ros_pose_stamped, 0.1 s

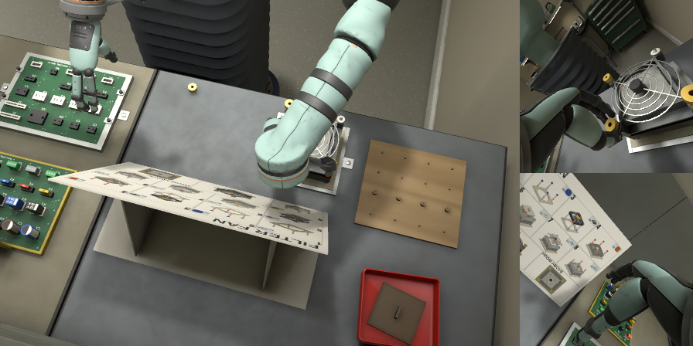R 463 16 244, 0 0 -100, 100 0 0, 81, tips 13 -10 103, 18 89 104, 3 90 105. L 441 312 95, 0 0 -100, 92 40 0, 20, tips 13 -22 104, 21 -56 105, 5 -55 105. Base. Camera 841 386 933, -38 -10 -92, -25 97 0
right_pose: {position: {x: 0.4630, y: 0.0155, z: 0.2439}, orientation: {x: -0.708, y: -0.706, z: 0.001, w: 0.000}}
right_gripper: {position: 0.0806}
right_thumb: {thumb_x: 0.0126, thumb_y: -0.0103, thumb_z: 0.1033}
right_index: {index_x: 0.0178, index_y: 0.0890, index_z: 0.1043}
right_middle: {middle_x: 0.0034, middle_y: 0.0896, middle_z: 0.1053}
left_pose: {position: {x: 0.4413, y: 0.3117, z: 0.0951}, orientation: {x: 0.548, y: 0.836, z: 0.001, w: 0.000}}
left_gripper: {position: 0.0204}
left_thumb: {thumb_x: 0.0125, thumb_y: -0.0222, thumb_z: 0.1042}
left_index: {index_x: 0.0206, index_y: -0.0555, index_z: 0.1053}
left_middle: {middle_x: 0.0055, middle_y: -0.0548, middle_z: 0.1050}
base: {forward: 0.0000, left: 0.0000, turn_left: 0.000}

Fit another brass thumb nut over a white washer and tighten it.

right_pose: {position: {x: 0.4621, y: 0.0157, z: 0.2445}, orientation: {x: -0.708, y: -0.706, z: 0.001, w: 0.000}}
left_pose: {position: {x: 0.4407, y: 0.3115, z: 0.0963}, orientation: {x: 0.313, y: 0.950, z: 0.000, w: 0.000}}
left_gripper: {position: 0.0219}
left_thumb: {thumb_x: 0.0126, thumb_y: -0.0217, thumb_z: 0.1043}
left_index: {index_x: 0.0205, index_y: -0.0571, index_z: 0.1053}
left_middle: {middle_x: 0.0055, middle_y: -0.0565, middle_z: 0.1050}
base: {forward: 0.0000, left: -0.0001, turn_left: 0.000}
